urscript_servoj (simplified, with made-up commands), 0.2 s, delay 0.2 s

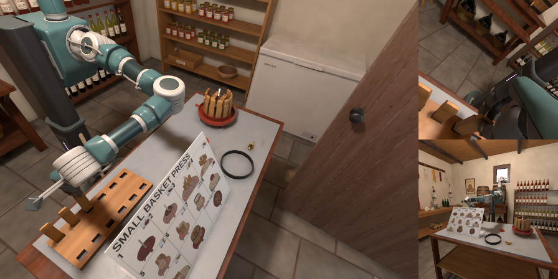R joints 146 98 38 93 59 83 -94, -319 -375 961, 1 1 -100, 0 100 1, 6, tips 15 35 124, 24 56 125, 6 56 125, -10 40 62, -21 39 57. Torso joints 716. Base. Camera -419 -841 1549, 64 27 -72, 46 -88 8
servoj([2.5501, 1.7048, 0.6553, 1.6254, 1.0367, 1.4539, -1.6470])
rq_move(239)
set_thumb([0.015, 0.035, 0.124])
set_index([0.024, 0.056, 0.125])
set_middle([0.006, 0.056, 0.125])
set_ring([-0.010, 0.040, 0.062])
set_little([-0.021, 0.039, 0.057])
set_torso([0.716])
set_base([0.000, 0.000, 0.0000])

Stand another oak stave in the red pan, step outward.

servoj([2.6092, 1.4733, 0.7020, 1.7612, 0.8581, 1.3782, -1.5376])
rq_move(255)
set_thumb([0.017, 0.047, 0.120])
set_index([0.023, 0.050, 0.124])
set_middle([0.006, 0.049, 0.123])
set_ring([-0.010, 0.040, 0.058])
set_little([-0.021, 0.040, 0.053])
set_base([0.000, 0.000, -0.0001])
